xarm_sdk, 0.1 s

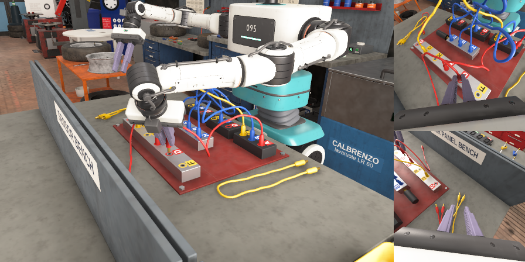R 479 -383 1053, 46 32 -83, 57 -82 0, 30. L 538 135 968, -42 -45 -79, -74 68 0, 13. Base. Camera 890 836 1342, -49 -77 -41, -85 53 1
right.set_servo_cartesian([478.8, -383.2, 1052.7, -179.9, -34.2, 34.7])
right.set_gripper_position(199)
left.set_servo_cartesian([538.3, 135.0, 968.5, -179.9, -38.0, -132.7])
left.set_gripper_position(88)
base.move(0.0, 0.0, 0.0)

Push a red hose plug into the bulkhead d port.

right.set_servo_cartesian([478.8, -383.2, 1052.8, -179.9, -34.2, 34.7])
left.set_servo_cartesian([538.3, 135.2, 968.1, -179.6, -37.9, -132.6])
left.set_gripper_position(0)
